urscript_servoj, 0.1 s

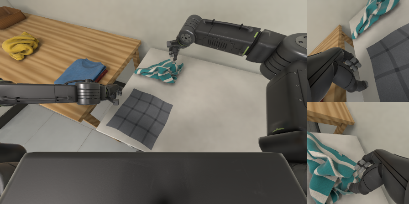R joints 94 32 -98 86 69 -60 48, 626 -106 899, -6 -1 -100, 97 21 -6, 34, tips 13 16 104, 17 63 105, 3 63 105, -11 63 102, -23 65 91. L joints 94 64 -117 140 34 -65 83, 407 180 832, 0 0 -100, -99 17 0, 34, tips 12 -16 105, 18 -63 105, 3 -63 105, -11 -63 102, -23 -64 92. Torso joints 639. Base. Head 0 60. Camera 120 1 1292, 50 0 -87, 0 -100 0
servoj([1.6336, 0.5656, -1.7154, 1.4931, 1.2056, -1.0393, 0.8423]) # right
rq_move(148) # right
set_thumb([0.013, 0.016, 0.104]) # right
set_index([0.017, 0.063, 0.105]) # right
set_middle([0.003, 0.063, 0.105]) # right
set_ring([-0.011, 0.063, 0.102]) # right
set_little([-0.023, 0.065, 0.091]) # right
servoj([1.6456, 1.1152, -2.0421, 2.4520, 0.5986, -1.1291, 1.4433]) # left
rq_move(148) # left
set_thumb([0.012, -0.016, 0.105]) # left
set_index([0.018, -0.063, 0.105]) # left
set_middle([0.003, -0.063, 0.105]) # left
set_ring([-0.011, -0.063, 0.102]) # left
set_little([-0.023, -0.064, 0.092]) # left
set_torso([0.639])
set_base([0.000, 0.000, 0.0000])
set_head([0.0016, 1.0484])

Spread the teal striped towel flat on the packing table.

servoj([1.5814, 0.3697, -1.6769, 1.1013, 1.3295, -1.0122, 0.5913]) # right
set_little([-0.023, 0.064, 0.092]) # right
servoj([1.6455, 1.1163, -2.0423, 2.4520, 0.5988, -1.1273, 1.4428]) # left
set_middle([0.003, -0.062, 0.105]) # left
set_little([-0.023, -0.065, 0.092]) # left
set_base([0.000, 0.000, 0.0004])
set_head([0.0004, 1.0479])
